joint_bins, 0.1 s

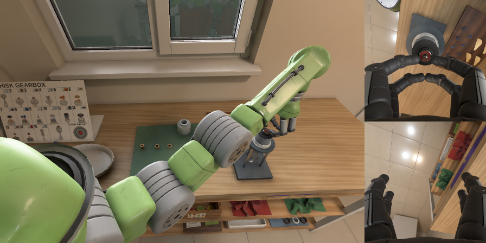R joints 30 0 95 22 108 161 28, 473 -426 185, 0 0 -100, 64 77 0, 126, tips 18 -74 147, 18 74 147, -18 74 147, -18 -74 147. L joints -24 56 42 14 59 -146 -51, 627 -51 238, 0 0 -100, 70 72 0, 17, tips 18 16 132, 18 -17 131, -18 -8 131, -18 7 131. Torso joints 700. Base. Head 28 46. Camera 106 36 708, 61 33 -72, 47 -88 0

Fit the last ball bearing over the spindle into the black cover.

128 128 128 128 128 128 128 255 128 128 128 128 128 128 128 128 128 128 128 128 128 128 128 128 128 128 128 59 128 130 128 128 126 128 128 123 128 128 133 128 128 128 128 128 128 128
